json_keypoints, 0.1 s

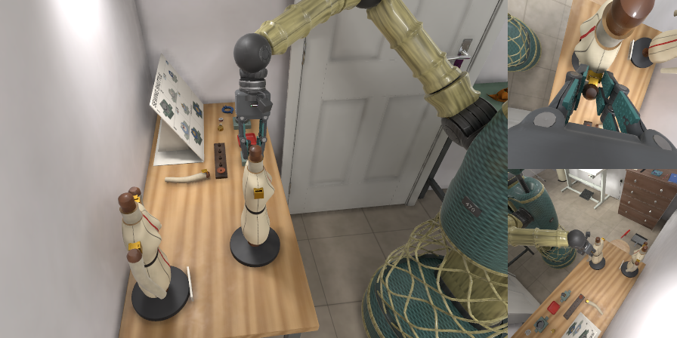R 780 -206 1089, 9 34 -94, 99 -15 5, 25. Base. Camera 953 426 1614, -20 -71 -67, -96 27 0
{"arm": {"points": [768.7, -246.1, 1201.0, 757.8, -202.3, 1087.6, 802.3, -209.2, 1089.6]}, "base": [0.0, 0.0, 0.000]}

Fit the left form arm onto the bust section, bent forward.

{"arm": {"points": [769.1, -245.6, 1201.2, 745.3, -199.9, 1087.1, 815.6, -210.7, 1090.4]}}
